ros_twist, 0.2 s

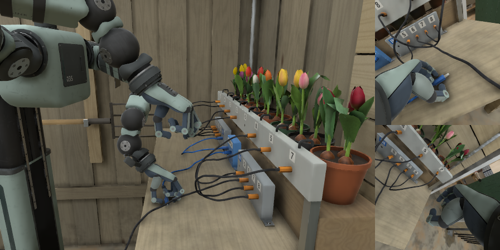R 498 -309 1037, 1 1 -100, 100 0 1, 13, tips 14 22 90, 14 57 92, 6 37 62, -8 33 55. L 446 -160 798, 12 -40 -91, -96 -28 0, 14, tips 14 -21 91, 14 -58 92, 5 -37 62, -9 -34 55. Base. Camera 570 -791 1198, -10 96 -26, 99 10 -1

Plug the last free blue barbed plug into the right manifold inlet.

right_twist: {linear: {x: 0.000, y: 0.000, z: 0.000}, angular: {x: 0.00, y: 0.00, z: 0.00}}
right_gripper: {position: 0.013}
right_thumb: {thumb_x: 0.000, thumb_y: 0.000, thumb_z: 0.000}
right_index: {index_x: 0.000, index_y: 0.000, index_z: 0.000}
right_middle: {middle_x: 0.000, middle_y: 0.000, middle_z: 0.000}
right_ring: {ring_x: 0.000, ring_y: 0.000, ring_z: 0.000}
left_twist: {linear: {x: 0.004, y: 0.010, z: -0.003}, angular: {x: 0.00, y: 0.00, z: 0.00}}
left_gripper: {position: 0.020}
left_thumb: {thumb_x: 0.000, thumb_y: 0.000, thumb_z: 0.000}
left_index: {index_x: 0.000, index_y: 0.000, index_z: 0.000}
left_middle: {middle_x: 0.000, middle_y: 0.000, middle_z: 0.000}
left_ring: {ring_x: 0.000, ring_y: 0.000, ring_z: 0.000}
cmd_vel: {linear: {x: 0.000, y: 0.000}, angular: {z: 0.00}}
